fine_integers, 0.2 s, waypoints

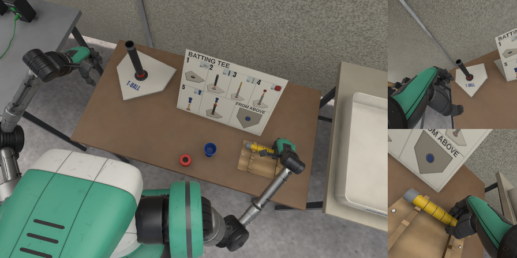R 323 -590 34, -7 2 -100, 94 -32 -8, 21, tips 15 27 125, 21 63 126, 4 63 126, -13 72 122, -28 63 110. L 546 91 370, 2 -11 -99, -99 13 -3, 70, tips 15 -5 124, 21 -90 126, 4 -89 125, -12 -90 122, -27 -90 109. Base. Camera 84 -221 1057, 33 -1 -94, -4 -100 0
32254,-59050,3384,-25067,-17888,720,2084,1509,2720,12523,2111,6293,12626,402,6316,12628,-1310,7244,12236,-2760,6340,10955,54635,9114,37006,20346,-23120,1417,6995,1503,-453,12450,2095,-8974,12573,413,-8923,12532,-1239,-9027,12157,-2695,-8970,10899,0,0,0

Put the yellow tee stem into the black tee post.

32145,-59035,3283,-25069,-17842,718,450,1709,4720,11723,2012,5493,12226,402,6016,12328,-1230,6555,12085,-2762,6109,10955,54604,9103,37031,20349,-23123,1423,7006,1526,-470,12446,2091,-9051,12545,406,-8958,12528,-1243,-9006,12158,-2725,-9118,10890,-11,-7,-2
